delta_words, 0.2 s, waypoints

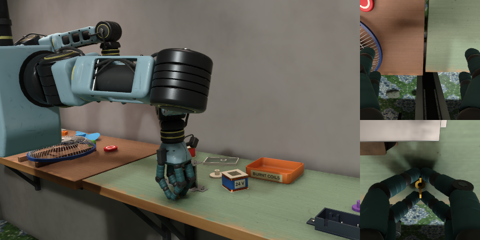R -31 348 878, 0 100 0, 75 0 -66, 0, tips 19 -6 131, 19 7 131, -19 7 131, -19 -6 130. L -228 140 1221, 0 100 0, 75 0 -66, 112, tips 19 66 131, 19 -66 131, -19 -66 131, -19 66 131. Base. Camera 367, -1 18 98, 100 6 0

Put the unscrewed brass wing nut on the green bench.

R down 1 away 1 tipaway 0t500510495i500483491m500486493r500514492 L right 0 B500500500
